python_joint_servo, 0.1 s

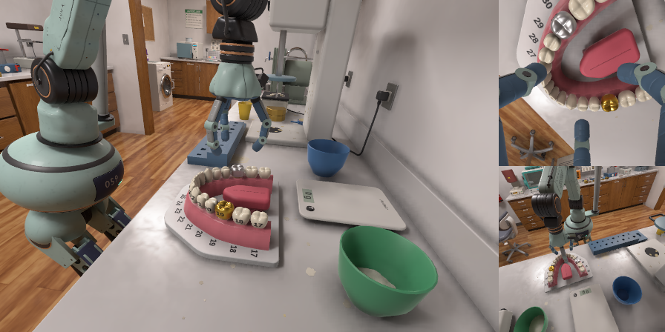R joints 22 21 85 3 65 35, 481 -199 153, 0 -1 -100, 52 -86 1, 77, tips 0 -46 147, 40 23 147, -40 24 147. Torso joints 244. Base. Camera 557 -659 326, -8 90 -43, 99 12 7
arm.servo_j([0.391, 0.372, 1.477, 0.054, 1.138, 0.617])
arm.gripper.move(0.077)
arm.move_thumb(0.000, -0.046, 0.147)
arm.move_index(0.040, 0.023, 0.147)
arm.move_middle(-0.040, 0.024, 0.147)
torso.move(0.244)
base.move(0.000, 0.000, 0.000)

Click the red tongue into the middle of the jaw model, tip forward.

arm.servo_j([0.398, 0.239, 1.626, 0.064, 1.123, 0.605])
arm.move_index(0.040, 0.023, 0.146)
arm.move_middle(-0.040, 0.023, 0.147)
